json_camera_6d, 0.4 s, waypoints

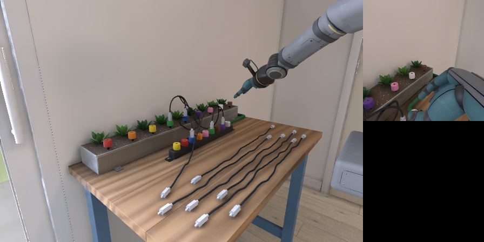R 225 -106 870, -62 58 54, 44 -31 84, 13, tips 13 21 104, 13 57 105, 6 36 62. Base. Camera 354, -1 -95 -30
{"arm": {"position": [0.225, -0.106, 0.870], "rotation": [-0.651, -0.757, 0.063, 0.442, -0.311, 0.841], "gripper": 0.013, "thumb": [0.013, 0.021, 0.104], "index": [0.013, 0.057, 0.105], "middle": [0.006, 0.036, 0.062]}, "base": [0.000, 0.000, 0.000]}

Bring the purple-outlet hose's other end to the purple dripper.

{"arm": {"position": [0.141, -0.078, 0.764], "rotation": [-0.708, -0.663, -0.243, -0.028, -0.318, 0.948], "gripper": 0.013, "thumb": [0.013, 0.021, 0.104], "index": [0.013, 0.057, 0.105], "middle": [0.006, 0.036, 0.061]}, "base": [0.000, 0.000, 0.000]}
